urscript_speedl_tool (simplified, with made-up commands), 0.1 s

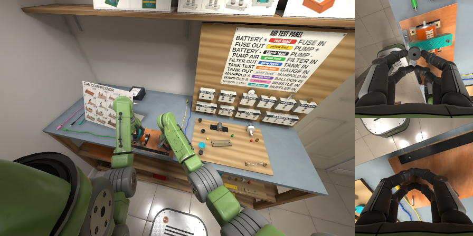R -54 706 393, -1 100 0, -87 -1 49, 0, tips 18 -4 145, 18 5 145, -18 5 145, -18 -4 145. L -238 613 405, 0 100 0, 50 0 86, 24, tips 18 21 147, 18 -20 147, -18 -6 142, -18 9 143. Base. Camera 738, 0 74 67, 100 0 0

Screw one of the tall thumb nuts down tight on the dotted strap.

right: speedl(in_tool([0.000, 0.000, 0.000, 0.00, 0.00, 0.00]), a=5)
right: rq_move(255)
right: set_thumb([0.000, 0.000, 0.000])
right: set_index([0.000, 0.000, 0.000])
right: set_middle([0.000, 0.000, 0.000])
right: set_ring([0.000, 0.000, 0.000])
left: speedl(in_tool([-0.001, 0.029, -0.006, 0.01, 0.00, -1.36]), a=5)
left: rq_move(197)
left: set_thumb([0.000, 0.000, 0.000])
left: set_index([0.000, -0.012, -0.001])
left: set_middle([0.000, -0.022, 0.002])
left: set_ring([0.000, 0.015, -0.001])
set_base([0.000, 0.000, 0.00])
